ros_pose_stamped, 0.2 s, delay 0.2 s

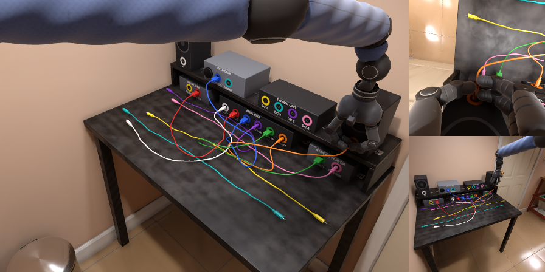R 322 -1171 149, 3 -5 -100, 74 67 -1, 0, tips 0 -13 160, 15 9 161, -15 11 162. Base. Camera -411 -650 775, 80 -10 -60, -12 -99 1
pose: {position: {x: 0.3221, y: -1.1712, z: 0.1493}, orientation: {x: 0.406, y: 0.914, z: -0.014, w: 0.025}}
gripper: {position: 0.0001}
thumb: {thumb_x: 0.0000, thumb_y: -0.0126, thumb_z: 0.1600}
index: {index_x: 0.0152, index_y: 0.0088, index_z: 0.1607}
middle: {middle_x: -0.0152, middle_y: 0.0111, middle_z: 0.1618}
base: {forward: 0.0000, left: 0.0000, turn_left: 0.000}

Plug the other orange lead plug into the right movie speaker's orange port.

pose: {position: {x: 0.3298, y: -1.1810, z: 0.1496}, orientation: {x: 0.406, y: 0.913, z: -0.015, w: 0.028}}
gripper: {position: 0.0000}
thumb: {thumb_x: 0.0000, thumb_y: 0.0118, thumb_z: 0.1413}
index: {index_x: 0.0152, index_y: -0.0122, index_z: 0.1477}
middle: {middle_x: -0.0152, middle_y: -0.0125, middle_z: 0.1470}
base: {forward: -0.0001, left: 0.0001, turn_left: 0.000}
